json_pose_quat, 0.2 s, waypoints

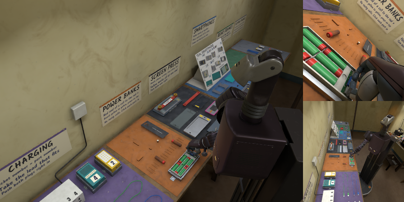R 156 -304 847, 1 0 -100, 86 -52 1, 0, tips 14 31 89, 16 47 90, 6 37 62, -8 34 55, -18 33 50. Base. Camera 276 568 1885, 10 -78 -62, -99 -15 2
{"arm": {"position": [0.156, -0.304, 0.847], "rotation": [0.003, 0.871, 0.492, 0.003], "gripper": 0.000, "thumb": [0.014, 0.031, 0.089], "index": [0.016, 0.047, 0.090], "middle": [0.006, 0.037, 0.062], "ring": [-0.008, 0.034, 0.055], "little": [-0.018, 0.033, 0.050]}, "base": [0.000, 0.000, 0.000]}

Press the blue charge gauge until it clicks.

{"arm": {"position": [0.156, -0.304, 0.860], "rotation": [0.002, 0.870, 0.492, -0.001], "thumb": [0.015, 0.031, 0.092], "index": [0.015, 0.049, 0.094], "ring": [-0.008, 0.033, 0.055]}}
